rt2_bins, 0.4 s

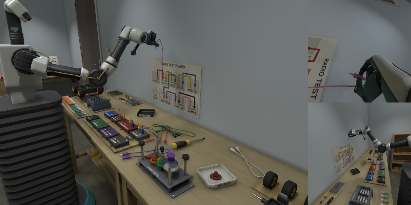R 747 -254 482, 92 -6 -38, 20 92 34, 1, tips 17 35 106, 19 56 107, 6 46 62, -10 44 55, -22 42 50. Base. Camera -50 -1358 533, 54 79 -31, 82 -57 -3

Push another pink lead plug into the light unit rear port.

0 122 125 92 128 128 128 254 128 128 128 128 128 128 128 128 128 128 128 129 128 128 128 128 128 128
